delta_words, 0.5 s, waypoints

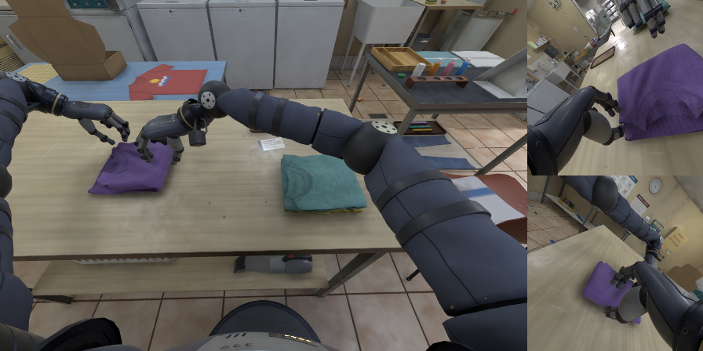R -261 358 357, -34 94 -2, -94 -34 -4, 41, tips 15 19 124, 24 75 126, 6 75 125, -10 40 66, -22 39 59. L -461 400 486, 18 98 1, -92 17 -35, 25, tips 15 -27 124, 24 -67 125, 6 -67 125, -10 -40 66, -22 -40 59. Base. Head 3 50. Camera 1306, 0 77 64, 100 0 0

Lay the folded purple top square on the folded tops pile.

R right 0 tipaway 0 open 1t500500500i500500500m500500500r500500500l500500500 L left 1 up 10 near 1 tipaway 0t500500500i500500500m500499500r500499500l500500500 B500500500
